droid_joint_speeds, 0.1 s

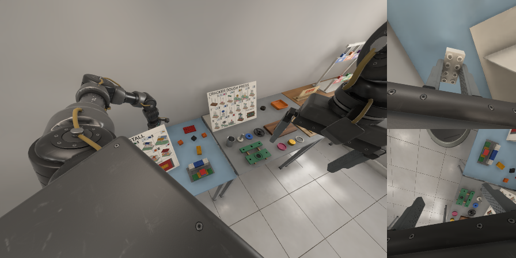R joints 156 2 -128 118 -29 44 -152, 383 -50 550, 0 0 -100, 0 100 0, 110. L joints 65 69 -106 79 -49 -2 -138, 392 595 82, 0 0 -100, -85 -52 0, 30. Torso joints 835. Base. Camera 111 49 807, 50 40 -77, 62 -78 0

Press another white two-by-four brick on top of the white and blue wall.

[-0.01, -0.01, -0.01, -0.01, 0.00, 0.00, -0.01, 0.00, 0.14, -0.41, 0.18, -0.04, -0.36, -0.12, 0.67, 0.85, 0.000, 0.000, 0.000, 0.00]
